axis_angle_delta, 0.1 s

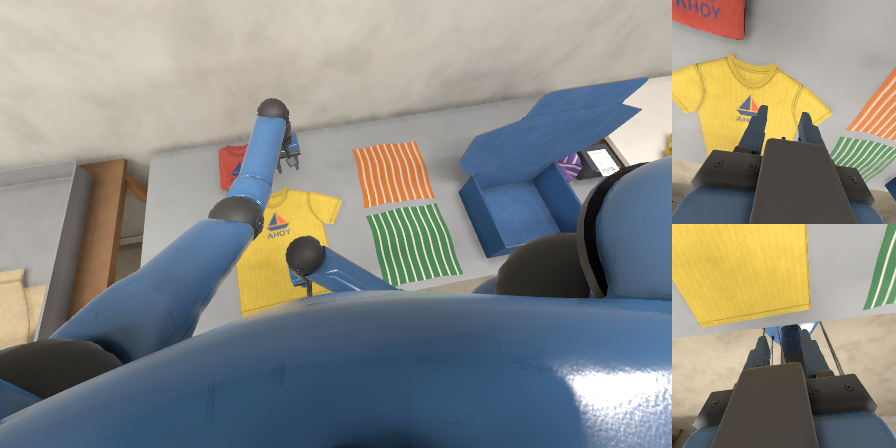R 257 16 991, 0 0 -100, 5 -100 0, 45. L 642 36 990, 0 0 -100, 5 -100 0, 45. Base. Camera 88 -12 1734, 39 -8 -92, -20 -98 0

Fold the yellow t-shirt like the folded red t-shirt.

right position: 0.0 0.0 -1.0
left position: 0.0 0.0 -0.9
base: 0.0 0.0 0.0
